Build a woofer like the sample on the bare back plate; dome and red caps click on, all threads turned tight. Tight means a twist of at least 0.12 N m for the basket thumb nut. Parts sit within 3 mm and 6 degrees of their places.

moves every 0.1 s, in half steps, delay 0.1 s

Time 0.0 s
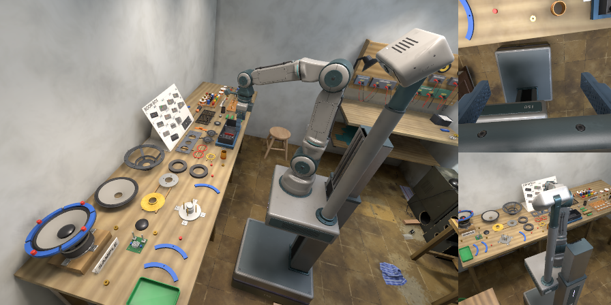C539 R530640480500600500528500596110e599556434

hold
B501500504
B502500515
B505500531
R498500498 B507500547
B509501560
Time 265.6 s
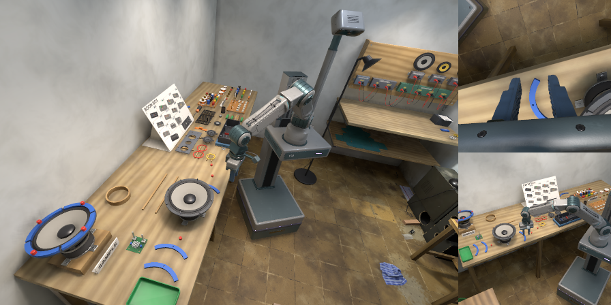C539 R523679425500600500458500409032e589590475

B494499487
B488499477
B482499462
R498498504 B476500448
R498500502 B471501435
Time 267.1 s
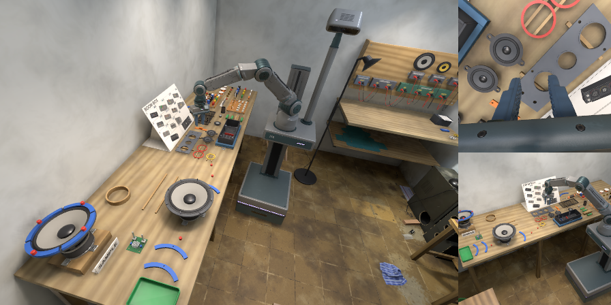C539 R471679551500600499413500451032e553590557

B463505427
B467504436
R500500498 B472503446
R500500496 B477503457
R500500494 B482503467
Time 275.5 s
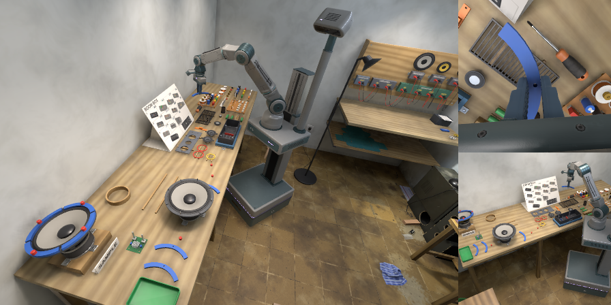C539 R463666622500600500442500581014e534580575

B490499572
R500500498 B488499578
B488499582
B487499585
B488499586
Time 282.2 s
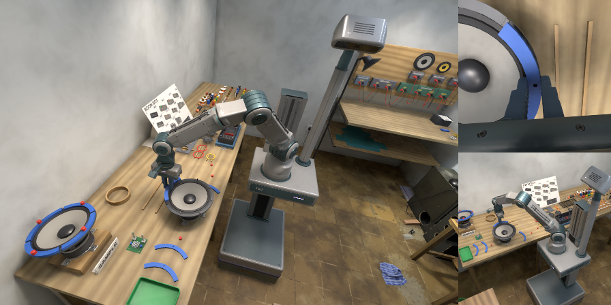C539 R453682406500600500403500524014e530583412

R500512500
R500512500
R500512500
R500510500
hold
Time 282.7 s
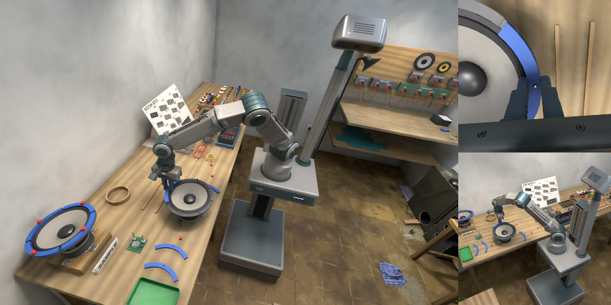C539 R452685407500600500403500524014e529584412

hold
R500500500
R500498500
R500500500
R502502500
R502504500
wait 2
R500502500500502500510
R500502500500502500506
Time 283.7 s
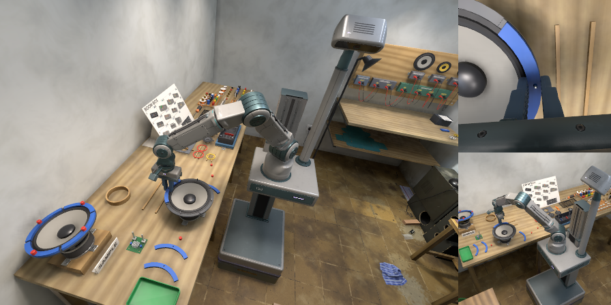C539 R452685407500600500403500524014e529584412

hold
R500504500
R500502500
R500498500
R500486494
R503468482
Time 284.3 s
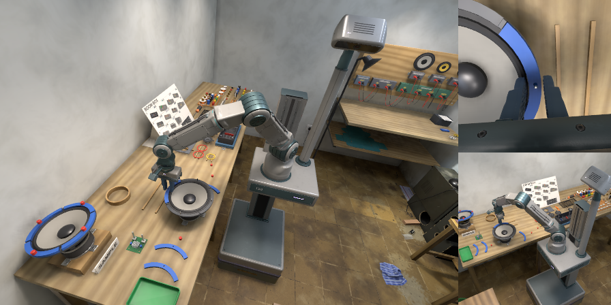C539 R453684406500600500403500525020e530584412

R509462463500520500500
R515472443500556500500e529506460
R520486423500584500512
R524496408500596500500
R526498402500598500500
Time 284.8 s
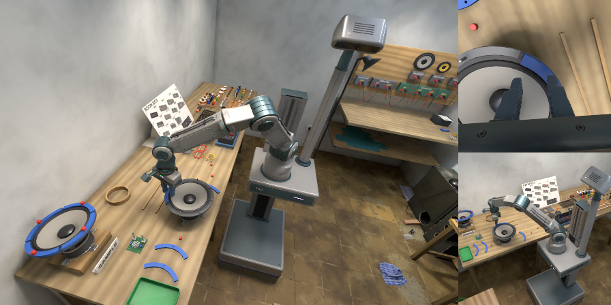C539 R456678391500600500426500568032e537585402

R526500402500600498500
R524504406500592500500
R521512411500580500500
R520532423500568500500e518546447
R517562437500560500500e510554449
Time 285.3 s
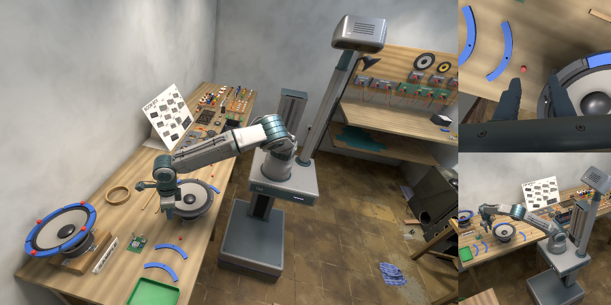C539 R462681368500600500492500600032e543595388

R514586449500552500500e504558452
R512592457498548500500e499558460
R509582467498536500500
R506568478500520500500
R503544488
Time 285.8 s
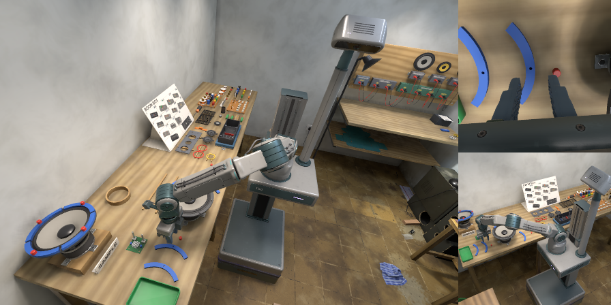C539 R465701358500600500527500596032e543608379

hold
R500504500
hold
hold
R500524500
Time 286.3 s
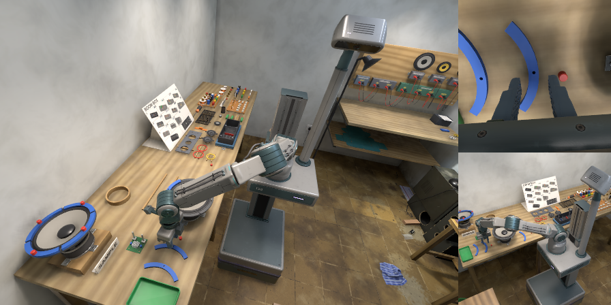C539 R465704357500600500528500596032e543610378

R500548498498500500500
R500556498
R500540498
R500520502
R500508500
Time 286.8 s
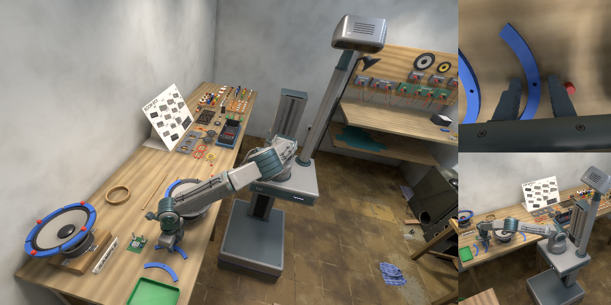C539 R465714357500600500527500596032e540615377

hold
R500500500500500500468
hold
hold
hold
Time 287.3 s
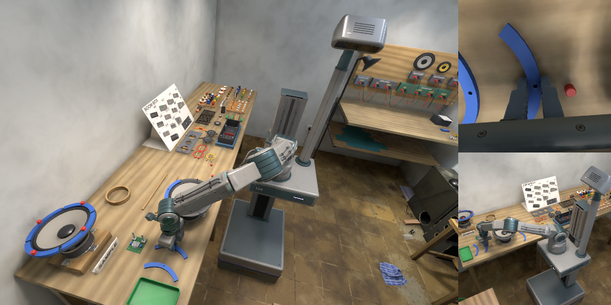C539 R465714357500600500527500596014e540615377

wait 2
R500468500
R500436500
R500404500e521456512
R500394502
R502386504
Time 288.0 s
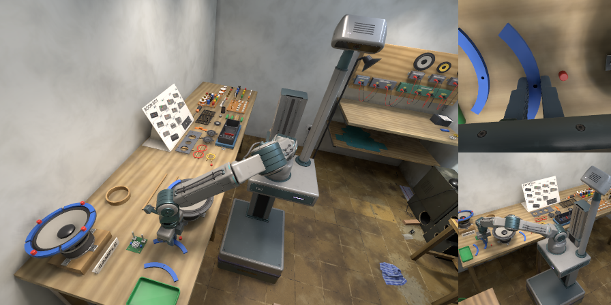C539 R465698357500600499528500596014e544607379

R503388516
R508408547
R514436577500498500500
R520466600e527442534
R523486610502498500500
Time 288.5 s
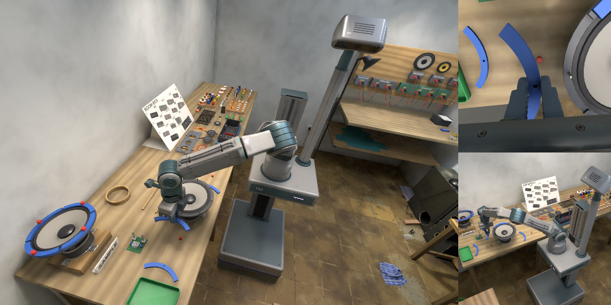C539 R468678371500600499527501596014e549591388

R525496612502498500500
R523498614
R521496616
R523498614502498500500e505464543
R523498614e505466543
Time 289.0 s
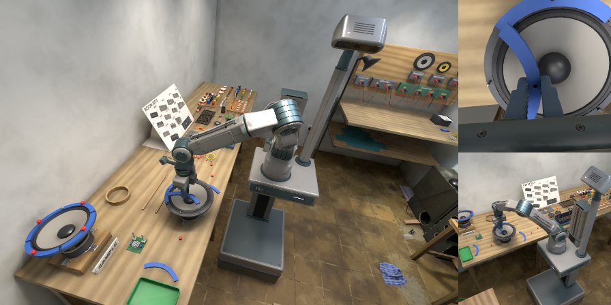C539 R473677400500600499525501597014e552579399

R523498614e500468544
R521498610500498498500e496470546
R520498604e496474544
R517498586e497480538
R515498565e498484528
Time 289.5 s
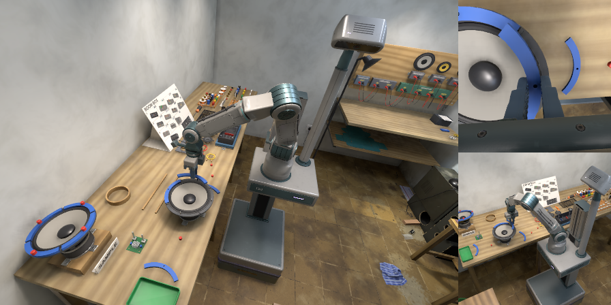C539 R479677426500600499524501597014e552572410

R509498537
R503500514
hold
hold
hold
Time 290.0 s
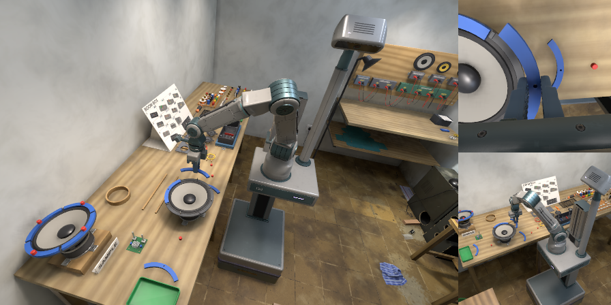C539 R480677431501600500524500597014e552571412

R505508482
R509518465500500502500
R511524463
R508522475
R503514488500500500500
hold
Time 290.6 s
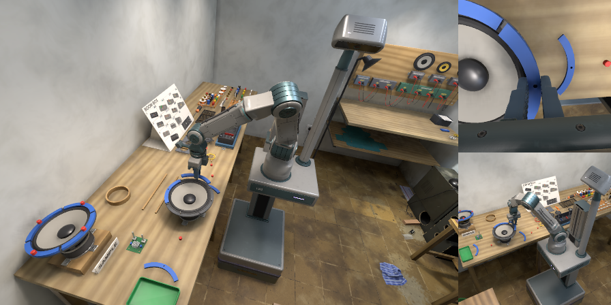C539 R482681424500600500524500597014e552573409

hold
R502498500
hold
R500502500
R500506500
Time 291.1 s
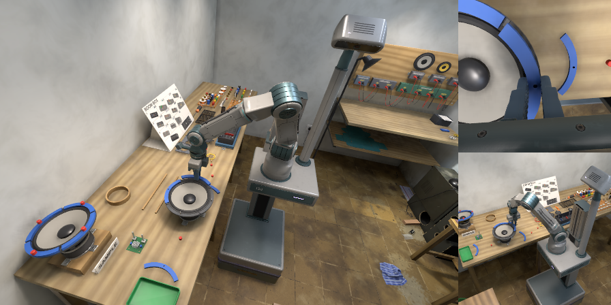C539 R482681424500600500524500597014e553573409

R500510500
R502510500
R500510500
R500512500
R500512500
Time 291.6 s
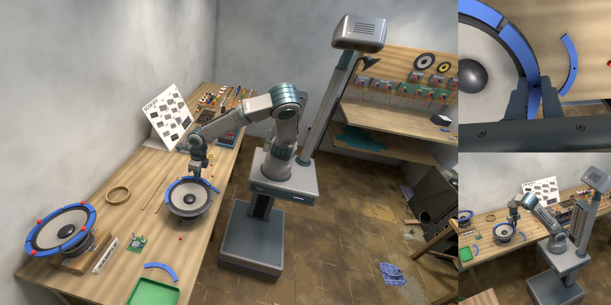C539 R482684424500600500524500597014e551574408

R500510500
R500508500
hold
hold
R500502500
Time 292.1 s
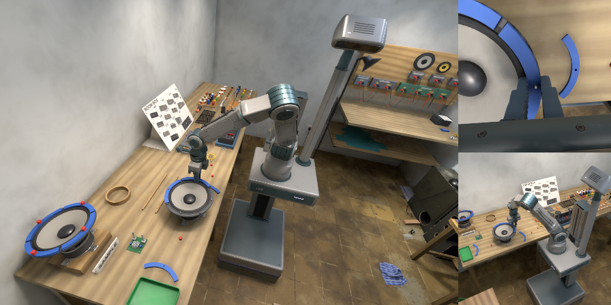C539 R482685424500600500524500597014e550574408

R500500500
hold
R500504500
hold
hold
R500500500
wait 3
R500500500500500500510
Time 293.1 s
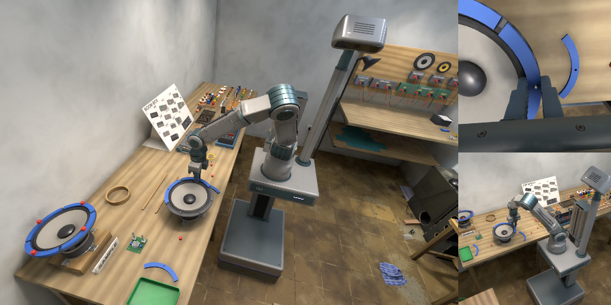C539 R482685424500600500524500597014e551574408

R500500500500500500506
hold
hold
R500498500
R504480506
R509462515
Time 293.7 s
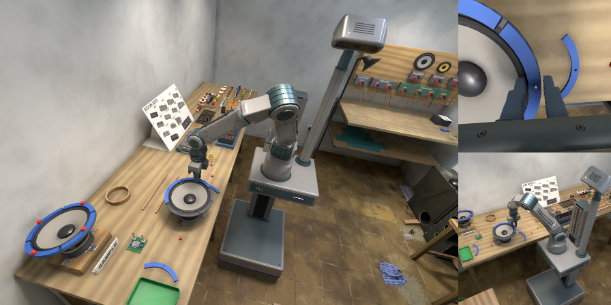C539 R482685424500600500524500597020e551573408

R525468536500502500500
R539496557500504500512
R545536566500506500500
R539568557
R532584545502504498500
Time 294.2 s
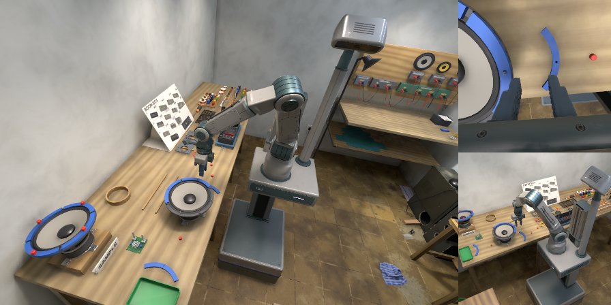C539 R490684435499600499527501596032e552569415

R527586536
R518574526500502500500e446526496
R511560517
R505536506
hold
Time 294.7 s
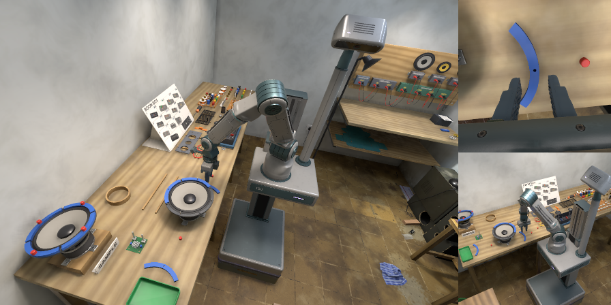C539 R495703442500600500528500596032e540575415

R500502500
hold
hold
R500524496500502500500
R500548494500504500500
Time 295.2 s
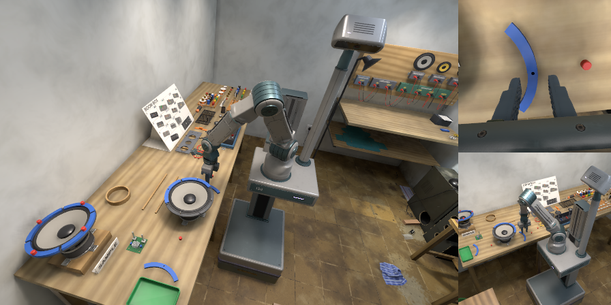C539 R495704442500600500528500596032e539576415

R500554496
R500540498
R500520500500500500500
R500508498
hold
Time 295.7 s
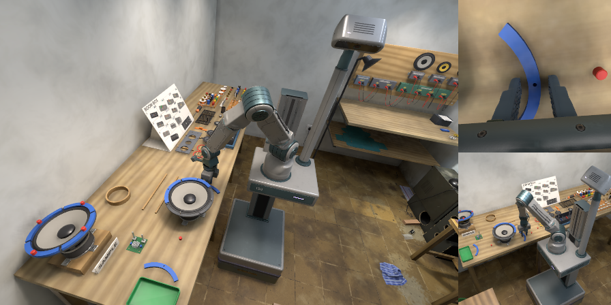C539 R495714442500600500530500595032e532581414

R502500500500500500468
R500500500
hold
hold
hold
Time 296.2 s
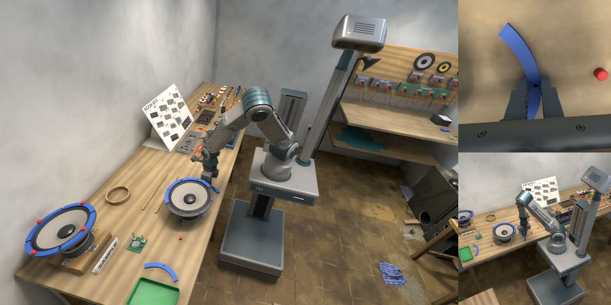C539 R495714442500600500530500595014e532581414

hold
R500468500
R500436500
R500406500
R500394500e584452507
R498388494e591452513
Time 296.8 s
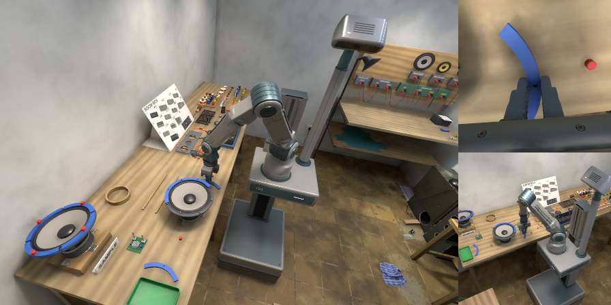C539 R495701442500600500530500595014e545572415

R503390486500504500500e591458517
R509410465500530500500
R515434441500560500500
R519466417502586498500
R522484401500598500500
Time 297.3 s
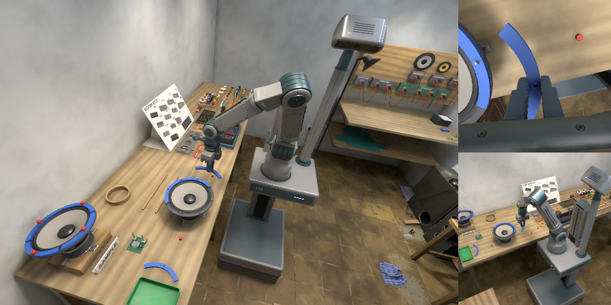C539 R497678433500600500554500584014e566567412

R525496394500604500500e562550401
R527498394500604500500e566560401
R527498396500602500500e564566407
R524498402498596500500e560564423
R521498419498580500500
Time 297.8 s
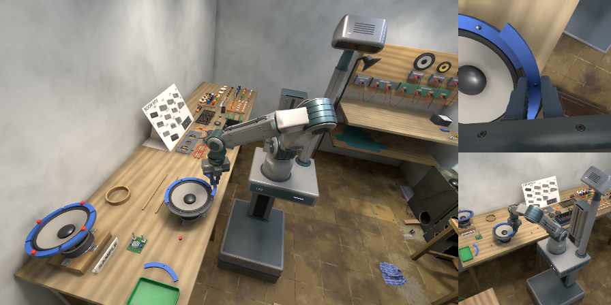C539 R503677407500600501599500511014e582582389

R515500439500560500500
R507500466500534500500
R503500488500514500500
R500500500
hold
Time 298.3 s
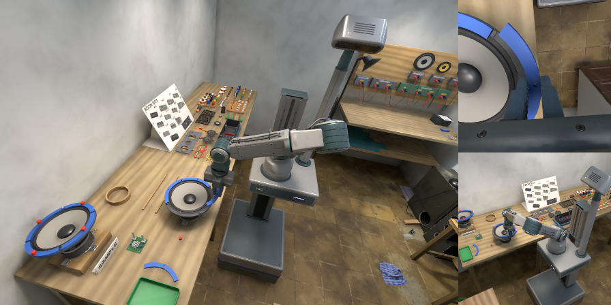C539 R506676396500600500597500475014e587588383

hold
R482510497
R469520491
R467526491498500502500
R476522494
R490512497
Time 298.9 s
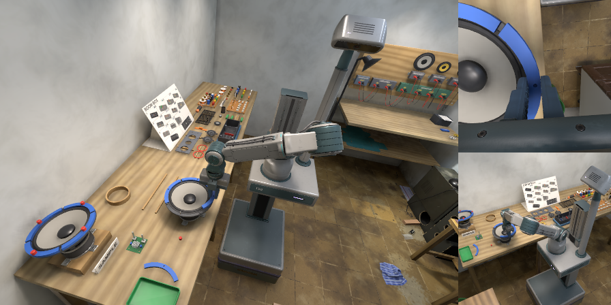C539 R500680395500600500597500475014e581590381

hold
hold
hold
hold
R500502500
R500506502
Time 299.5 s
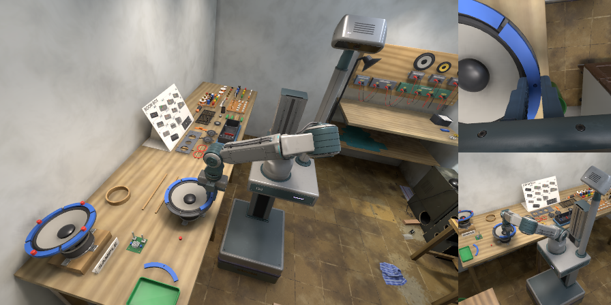C539 R500681395500600499597500475014e580590381

R500510502
R498510500
R500510500
R500510500
R500510500
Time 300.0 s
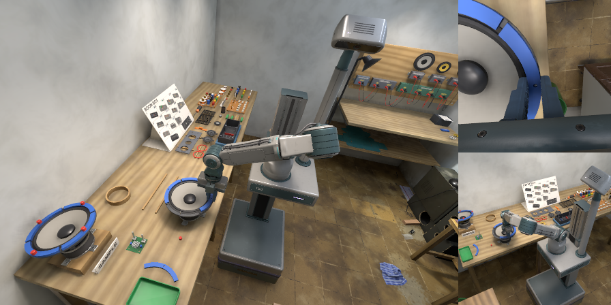C539 R500684395500600499597500475014e579591380

R500510500
R500508500
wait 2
R500502500
R500500500
R500502500
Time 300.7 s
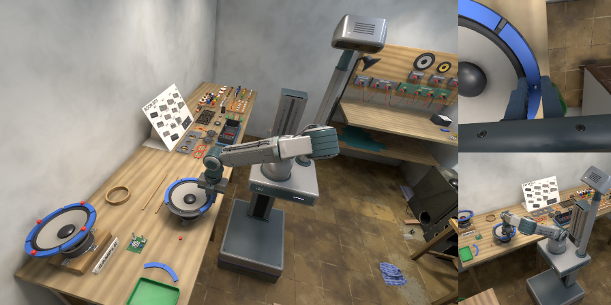C539 R499685395499600499597500475014e579591380

R500504500
hold
hold
R500500500
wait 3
R500500500500500500510
R500500500500500500506
hold
hold
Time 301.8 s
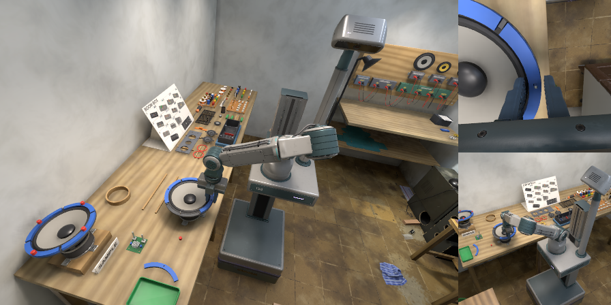C539 R499685395500600499597500475020e579591380

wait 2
R496492496500498500500
R489474485500496500500
R477462466500482500500
R459472440500454500500
R442488419500432500512
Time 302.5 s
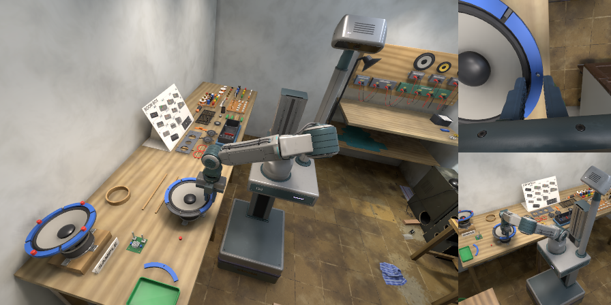C539 R496680390500600499599500483020e577590381

R433500408500426500500e445520489
R433506406500428500500e441530485
R437514407500428500500e437536485
R437522409498430500500e433540487
R437534411498434500500
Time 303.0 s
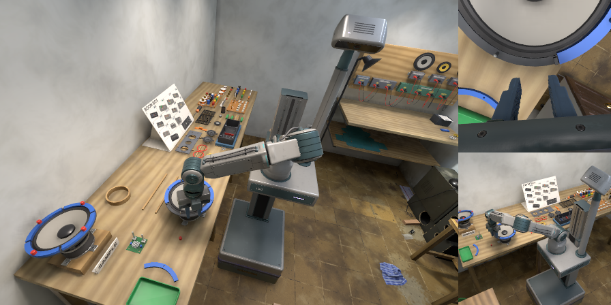C539 R481681367500600500589500545032e562598378

R439546415498438500500
R443556417498440500500
R446560421498440502500
R448562426498436502500
R455562436498444502500
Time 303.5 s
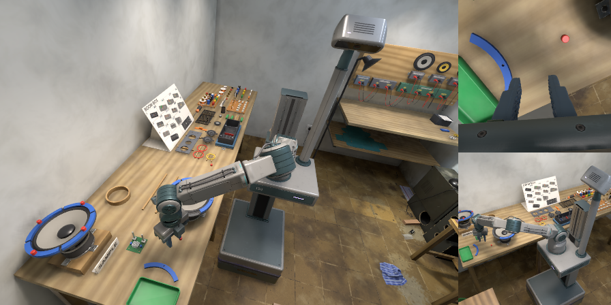C539 R466693347500600500553500585032e544614375

R468558455498466500500
R482546474
R493526489
hold
hold
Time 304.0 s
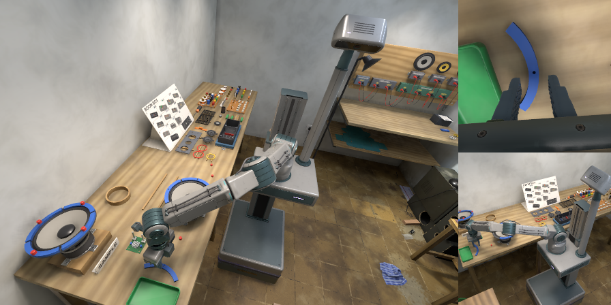C539 R460704338500600499534500594032e536623375

R500526498e502518494
R500548498502502502500e501530490
R500556498e499534490
R500540500e498522494
R500522500
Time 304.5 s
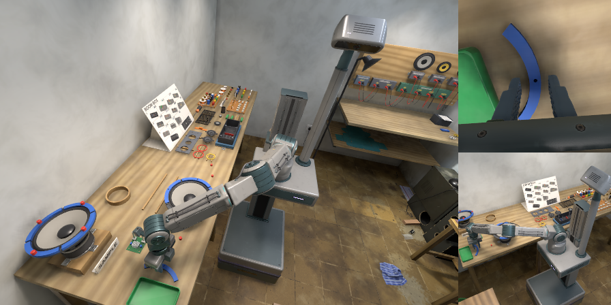C539 R460712338500600500535500594032e536629374

hold
hold
R502498502500500500468
hold
R500500500
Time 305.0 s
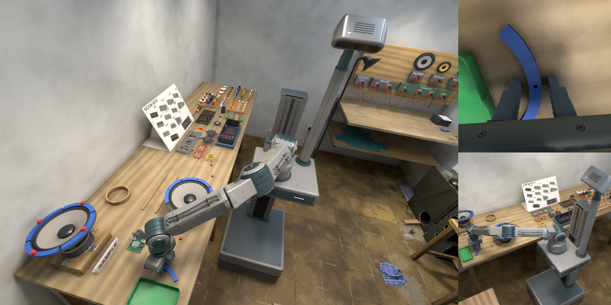C539 R460714338499600500535500594015e536629374

hold
hold
hold
R502468502
R502438504500496500500
R503414510498482500500
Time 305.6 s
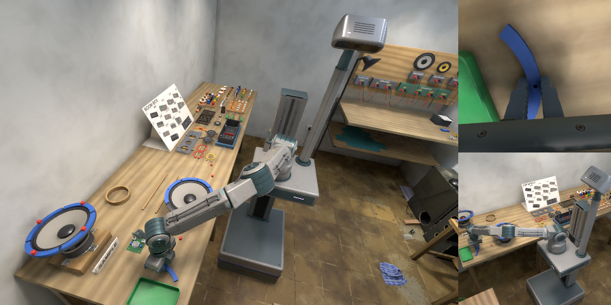C539 R460710338499600500535500594014e537626374

R507416519500462500500
R510426525500432500500e515440515
R512438527502408500500e512444519
R512450531502396500500e510444523
R511452533500394500500e508440527
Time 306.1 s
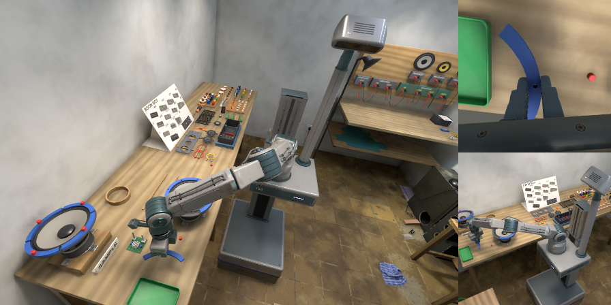C539 R462692343499600500484500599014e541610379

R511456535500394500500
R511458533500394500500
R513458535502394500500
R515456539502398500500
R516466545500400500500e511446539
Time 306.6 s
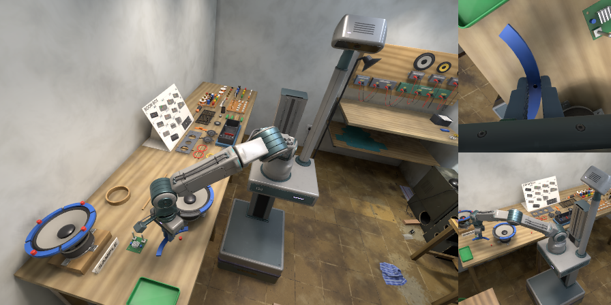C539 R465681352500600500412500547014e542595388

R516480547500400500500
R515492541500398500500
R511496533502394500500
R510498529500392500500
R512498529500394500500
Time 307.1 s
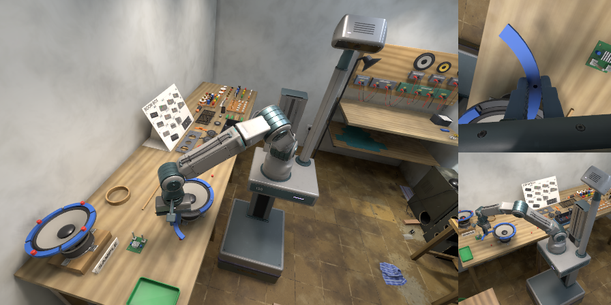C539 R469677362500600500408500461014e542585398

R511496533500398500500e499472538
R511496533500402500500
R510498527500418500500
R506498523500438500500
R505498512500464500500
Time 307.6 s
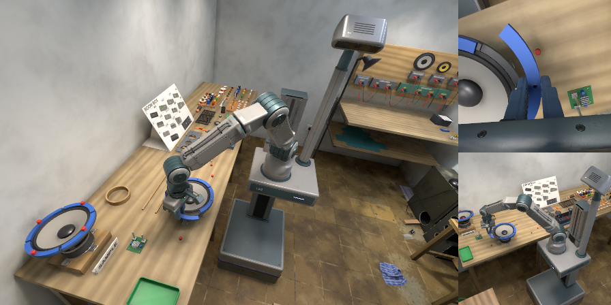C539 R471677370500600500465500406014e541579407

hold
hold
hold
R497510518
R491520533
